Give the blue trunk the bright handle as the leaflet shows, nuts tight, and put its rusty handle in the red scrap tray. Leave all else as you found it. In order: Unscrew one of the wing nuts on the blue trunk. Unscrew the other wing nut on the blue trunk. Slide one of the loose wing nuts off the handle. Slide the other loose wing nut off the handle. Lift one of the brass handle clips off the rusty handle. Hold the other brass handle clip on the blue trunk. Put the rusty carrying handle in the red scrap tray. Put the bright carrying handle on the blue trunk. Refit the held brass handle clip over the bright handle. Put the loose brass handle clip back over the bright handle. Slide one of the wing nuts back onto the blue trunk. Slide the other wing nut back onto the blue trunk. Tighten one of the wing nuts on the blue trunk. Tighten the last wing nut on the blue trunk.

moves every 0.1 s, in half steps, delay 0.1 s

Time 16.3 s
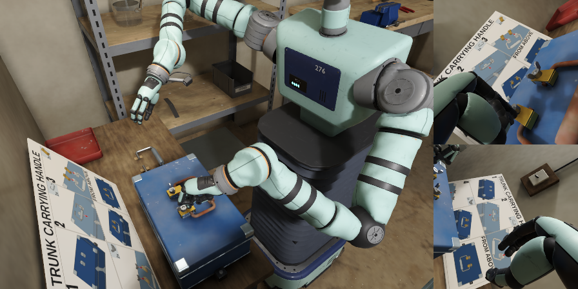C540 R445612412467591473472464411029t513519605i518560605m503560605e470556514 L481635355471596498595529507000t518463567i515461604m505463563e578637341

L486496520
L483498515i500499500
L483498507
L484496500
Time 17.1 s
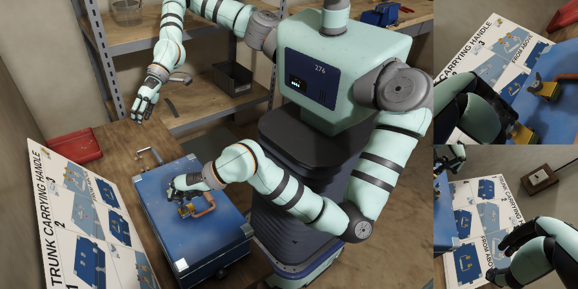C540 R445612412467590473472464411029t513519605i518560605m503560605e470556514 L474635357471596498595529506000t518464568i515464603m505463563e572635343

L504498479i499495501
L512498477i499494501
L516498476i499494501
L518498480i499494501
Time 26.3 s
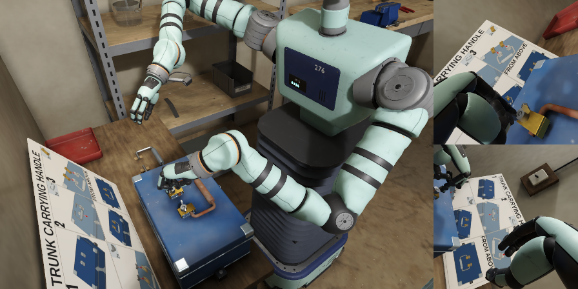C540 R444613412467591473472464411029t513519605i518560605m503560605e469556514 L467636366471596498595529506000t518463567i514456606m505463563e565634347

L524498497
L521498504i500501499
L518496510
L512496516i500502499
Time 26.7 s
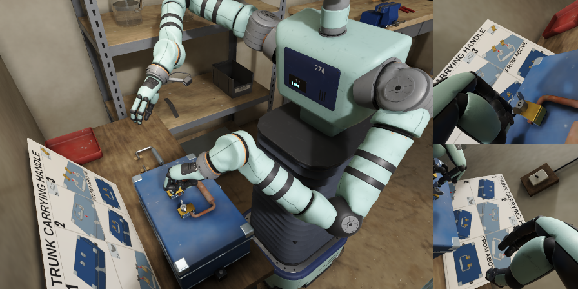C540 R445612412467591473472464411029t513519605i518560605m503560605e469556515 L471636366471596498595529507000t518463567i514456606m505463563e568635346

L507498519i500502499
L502496520i500501499
L499496522i500500499
L492496521i500499499
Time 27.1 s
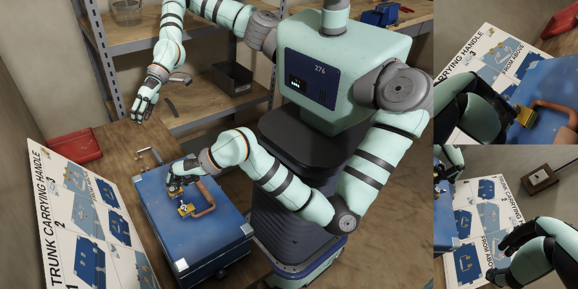C540 R445612412467591473472464411029t513519605i518560605m503560605e470556515 L472636369471596498595529507000t518463567i515461604m505463563e567636348

L486496520i500498500
L483496515i500498500
L483498507
L485498502i499496500
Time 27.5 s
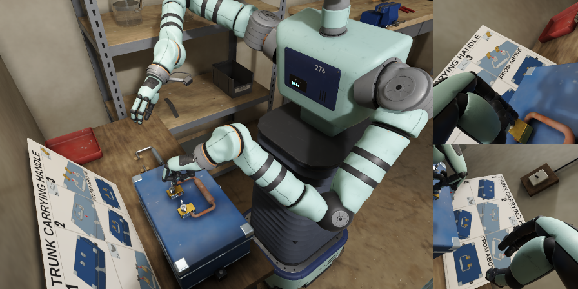C540 R445612412467590473472464411029t513519605i518560605m503560605e470556514 L468636372471596498595529506000t518463568i515463603m505463563e564636350

L487496494i499495501
L488496488i499494501
L494496485i498493502
L501496481i498492502
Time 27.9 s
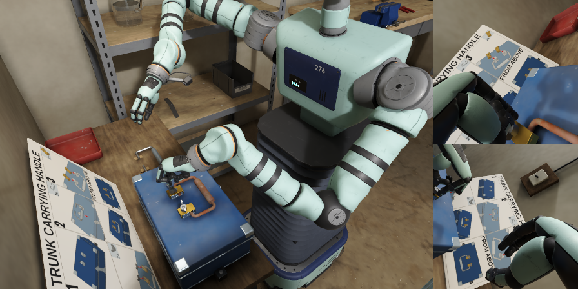C540 R445612412467591473472464411029t513519605i518560605m503560605e470556514 L465636371471596498595529506000t518464568i515463603m505463563e562634350

L504496479i498491502
L510498478i498491502
L516498479i498490502
L519498482
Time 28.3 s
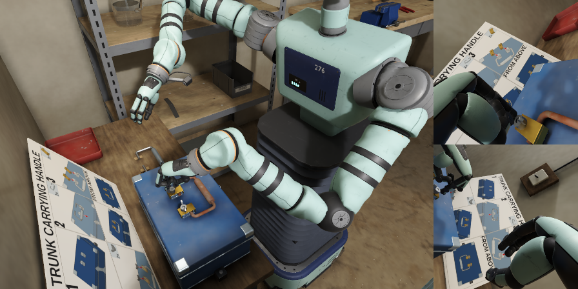C540 R445612413467590473472464411029t513519605i518560605m503560605e469556515 L466635368471596498595529506000t518463567i514459605m505463563e563634348

L520498486i499494501
L521496492i499495500
L522496499
L521498504i499497500
